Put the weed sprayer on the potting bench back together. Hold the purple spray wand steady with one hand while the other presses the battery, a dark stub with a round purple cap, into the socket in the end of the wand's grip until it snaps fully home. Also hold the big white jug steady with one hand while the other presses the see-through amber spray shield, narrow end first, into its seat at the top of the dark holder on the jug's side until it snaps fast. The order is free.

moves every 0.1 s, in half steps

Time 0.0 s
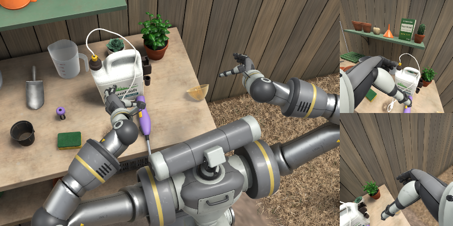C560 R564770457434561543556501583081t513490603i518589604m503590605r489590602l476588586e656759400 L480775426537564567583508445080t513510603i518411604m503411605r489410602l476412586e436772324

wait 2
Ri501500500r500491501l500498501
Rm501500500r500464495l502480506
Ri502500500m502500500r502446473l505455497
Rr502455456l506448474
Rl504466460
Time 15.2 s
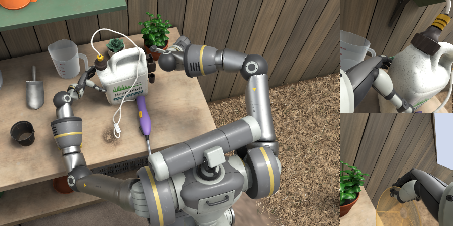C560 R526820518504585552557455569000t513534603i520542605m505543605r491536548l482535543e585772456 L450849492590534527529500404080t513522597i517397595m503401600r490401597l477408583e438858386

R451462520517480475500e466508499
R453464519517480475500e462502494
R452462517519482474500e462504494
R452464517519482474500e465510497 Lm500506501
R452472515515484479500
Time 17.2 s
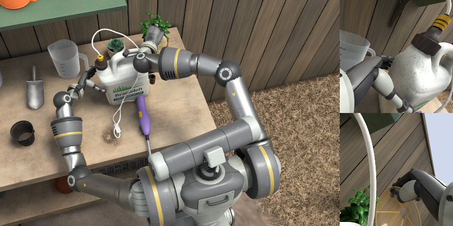C560 R501807522515569571523428565000t513534603i520542605m505543605r491536548l482535543e564777453 L450849492590534527529500404080t513522597i517398596m503401600r489402598l477408583e438858386

hold
R497502499503502501500
R495504496507504500500e492514503
R491508494514506500500e486528507
R489512490520508501500e481536508 L501502504
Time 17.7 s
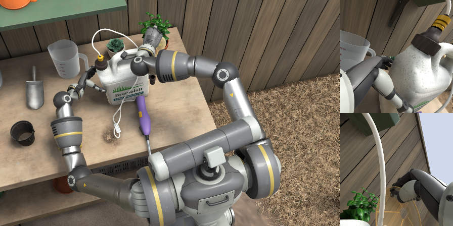C560 R500808521517563576525423559000t513534603i520542605m505543605r491536548l482535543e562780453 L450849492590534527529500404080t513522597i518398596m503401600r489402598l477408583e438858386

R486514490523508502500e476540506 Li500504502r501505502
R486512490523508502500e476540504
R485510491517506501500e477534501
R483508492510504501500e479526497
R487508494e487520499
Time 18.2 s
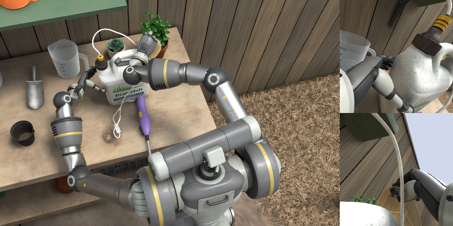C560 R495811518521552583529416545000t513534603i520542605m505543605r491536548l482535543e556790454 L450849492590534527529500404080t513522597i518400597m503401600r489404599l477408583e438859386

R492504498e494514502
R497504499
hold
hold
hold
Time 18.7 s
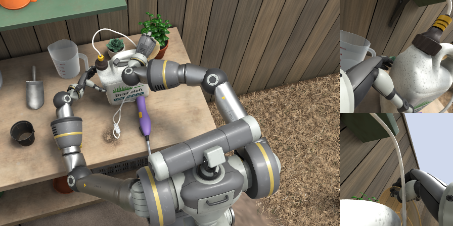C560 R495811518521552583529416545000t513534603i520542605m505543605r491536548l482535543e555791454 L450849492590534527529500404080t513522597i518400597m503401600r489404599l477408583e438859386

R499500503 Lt501496501m498506501r501502501
hold
Li499503502
L501500504
R502502499 Lt500497501i499505502m499508502
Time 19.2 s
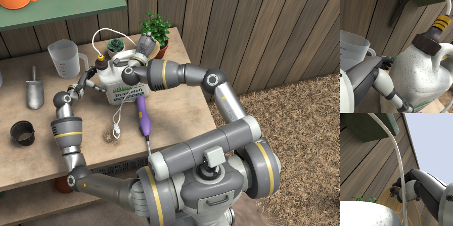C560 R495811518521552583529416545000t513534603i520542605m505543605r491536548l482535543e555791454 L450849492590534527529500404080t513521598i518399597m503401600r489404599l477408583e438859386

R504506495500504500500 L498500501500498500500
R507510493502506499500e499516503
R505512497e502522506 L498500501
R503510501500502500500e502518506 Lm500508502r501501500
R501510502e502516506
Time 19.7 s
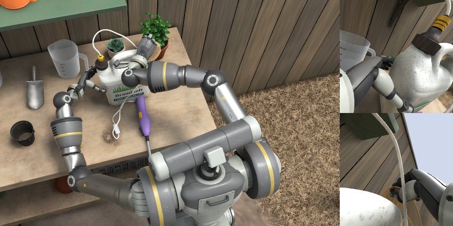C560 R496813517523551583530415544000t513534603i520542605m505543605r491536547l482535543e555795455 L450849492590534527528500404080t513521598i517399596m503401600r489404599l477408583e438858386

R500510500e502514506
R500508500
Lt499497501i500506503
hold
hold
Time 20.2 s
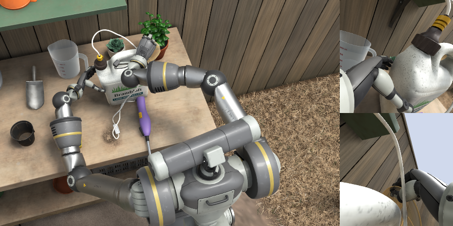C560 R496813517523551583530415544000t513535603i520543605m505543605r491537547l482535543e556796456 L449849492590534527529500404080t513520598i518399596m503400600r489404599l477408583e438858386

hold
hold
hold
hold
hold
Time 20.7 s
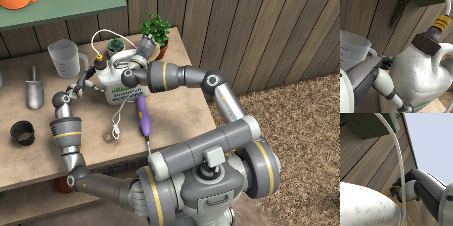C560 R496813517524551583530415544000t513535603i520543606m505544605r491536547l482535543e555796456 L449849492590534527529500404080t513520598i518399596m503400600r489404599l477408583e438858386

Lt500497501i500507504m500509503r500501500
hold
hold
L507500503500500500500r501500500
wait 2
L507500500
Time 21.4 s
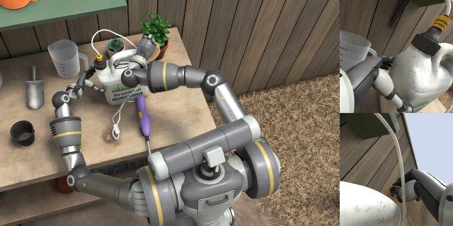C560 R496813517524551583530415544000t513535603i520543606m505544605r491536547l482535543e556796456 L449849492590534527529500404080t512520598i517398596m503400600r489403598l477408583e438858386

Lt501498500i500507503m500509502
hold
hold
Lt501498501
Li500508503
